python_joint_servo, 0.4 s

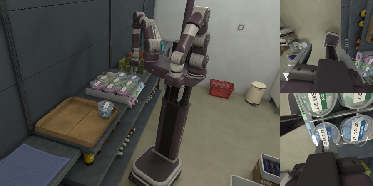R joints 117 37 31 115 -1 -2 -136, -66 -440 137, 0 0 -100, 35 -94 0, 22. L joints 2 22 -1 122 0 37 -2, 397 198 342, 0 0 -100, 0 -100 0, 94. Torso joints 973. Base. Camera 1334 635 905, -72 -50 -49, -61 79 9
right.servo_j([2.039, 0.642, 0.537, 2.000, -0.019, -0.039, -2.376])
right.gripper.move(0.022)
left.servo_j([0.030, 0.380, -0.022, 2.136, 0.001, 0.648, -0.030])
left.gripper.move(0.094)
torso.move(0.973)
base.move(0.000, 0.000, 0.000)

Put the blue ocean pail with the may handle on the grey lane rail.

right.servo_j([2.021, 0.611, 0.444, 2.112, -0.007, -0.026, -2.369])
left.servo_j([0.030, 0.370, -0.003, 2.125, 0.001, 0.649, -0.030])
